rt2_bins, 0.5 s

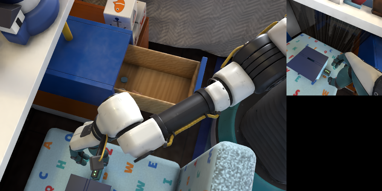R 698 -206 620, 7 38 -92, 74 -64 -21, 38, tips 15 20 124, 24 73 125, 6 73 125, -10 40 66, -21 39 60. Camera 634 -54 1370, -16 -31 -94, -87 49 -1

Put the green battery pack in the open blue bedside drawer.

0 129 128 111 129 126 128 155 128 128 128 128 128 128 128 128 128 128 128 128 128 128 128
